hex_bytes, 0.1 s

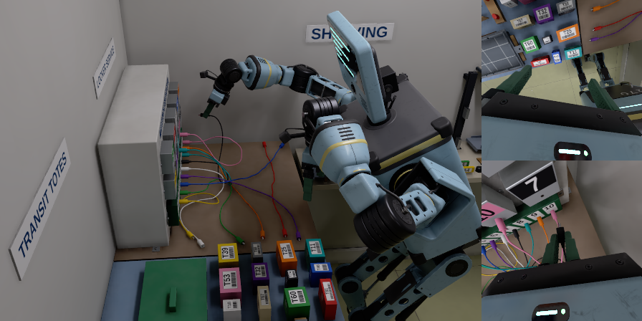R -141 850 1698, -48 87 6, 14 1 99, 14. L 189 722 1030, 0 100 1, 41 -1 91, 110. Base. Camera 1056, 0 53 85, 100 1 0

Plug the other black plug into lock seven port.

8507EA86C86480775CFFF800800800800800800000800800800
